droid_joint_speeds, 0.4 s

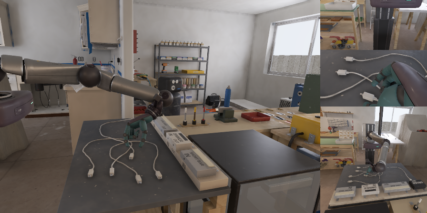R joints -21 96 -76 43 -129 -113 5, 554 -92 55, -18 -54 -82, -95 30 0, 22, tips 15 21 124, 15 73 125, 7 43 74, -10 40 66, -21 39 59. Torso joints 786. Base. Camera 449 -810 394, 27 93 -25, 96 -27 3

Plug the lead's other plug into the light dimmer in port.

[-0.04, 0.08, 0.03, 0.07, 0.04, 0.10, 0.04, 0.85, 0.000, 0.013, 0.000, 0.000, -0.012, 0.000, 0.000, 0.000, 0.000, 0.000, 0.000, 0.000, 0.000, 0.000, 0.000, 0.000, 0.000, 0.000, 0.000]
